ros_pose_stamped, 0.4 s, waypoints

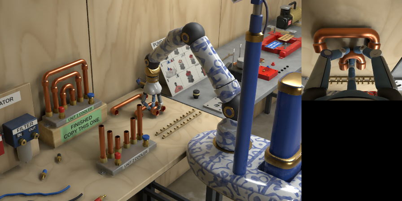R 544 -58 25, 1 -1 -100, -49 -87 0, 18, tips 0 -14 145, 13 6 145, -20 11 147. Base. Camera -665 1375 1053, 57 -67 -47, -76 -65 0
pose: {position: {x: 0.5436, y: -0.0585, z: 0.0249}, orientation: {x: 0.967, y: -0.253, z: 0.004, w: 0.003}}
gripper: {position: 0.0184}
thumb: {thumb_x: 0.0000, thumb_y: -0.0145, thumb_z: 0.1454}
index: {index_x: 0.0132, index_y: 0.0063, index_z: 0.1445}
middle: {middle_x: -0.0196, middle_y: 0.0113, middle_z: 0.1468}
base: {forward: 0.0000, left: 0.0000, turn_left: 0.000}

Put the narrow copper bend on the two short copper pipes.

pose: {position: {x: 0.5524, y: -0.0095, z: 0.0786}, orientation: {x: 0.962, y: -0.249, z: 0.107, w: -0.038}}
gripper: {position: 0.0031}
thumb: {thumb_x: 0.0000, thumb_y: -0.0032, thumb_z: 0.1393}
index: {index_x: -0.0021, index_y: 0.0056, index_z: 0.1374}
middle: {middle_x: 0.0022, middle_y: -0.0028, middle_z: 0.1338}
base: {forward: 0.0000, left: 0.0001, turn_left: 0.000}
